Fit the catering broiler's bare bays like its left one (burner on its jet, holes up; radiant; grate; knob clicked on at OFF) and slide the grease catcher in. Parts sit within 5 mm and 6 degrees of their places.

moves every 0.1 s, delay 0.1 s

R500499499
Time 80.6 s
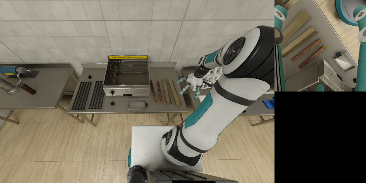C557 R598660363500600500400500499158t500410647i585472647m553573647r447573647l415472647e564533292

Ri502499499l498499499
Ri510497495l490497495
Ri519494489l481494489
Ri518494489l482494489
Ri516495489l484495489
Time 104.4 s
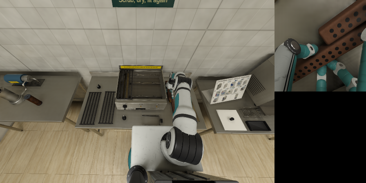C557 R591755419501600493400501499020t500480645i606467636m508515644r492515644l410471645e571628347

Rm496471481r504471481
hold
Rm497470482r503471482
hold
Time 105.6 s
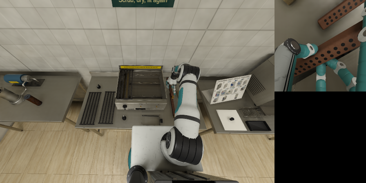C557 R591727419500600495400500499021t500480646i600468640m510514645r491514644l410471645e571596346

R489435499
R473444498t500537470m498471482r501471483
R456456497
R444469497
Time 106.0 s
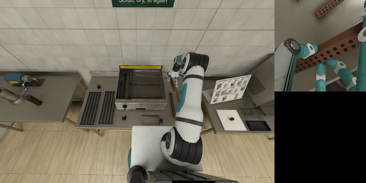C557 R582702419500600495400500499021t500479646i600468640m510514645r491514644l410471645e564577341

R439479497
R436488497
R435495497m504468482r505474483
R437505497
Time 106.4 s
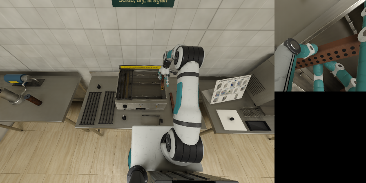C557 R555695417501600494400501499021t500479646i600468640m506515644r487513645l410471645e550571339

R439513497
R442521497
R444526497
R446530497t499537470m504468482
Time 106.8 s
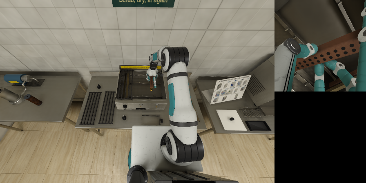C557 R529703416501600494400501499021t500479646i600468640m507515644r488513645l410471645e537578341

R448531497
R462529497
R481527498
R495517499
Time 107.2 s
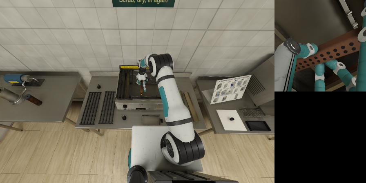C557 R509718415501600494400501499021t500479646i600468640m508514645r489514645l410471645e529589344

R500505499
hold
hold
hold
